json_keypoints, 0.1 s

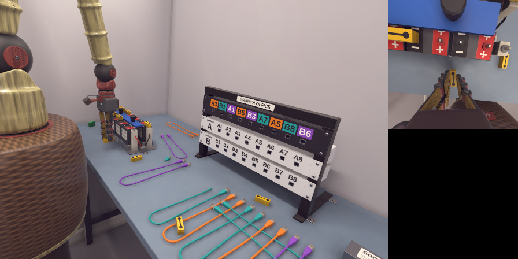R 368 111 60, 0 0 -100, -2 -100 0, 15. Base. Camera -89 -748 440, 73 60 -33, 65 -75 9
{"arm": {"points": [367.1, 111.3, 179.9, 367.8, 129.1, 59.9, 367.2, 93.8, 59.9]}, "base": [0.0, 0.0, 0.000]}

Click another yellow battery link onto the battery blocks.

{"arm": {"points": [369.0, 110.5, 200.2, 367.9, 120.4, 80.2, 370.8, 100.6, 80.2]}, "base": [-0.1, 0.0, 0.000]}
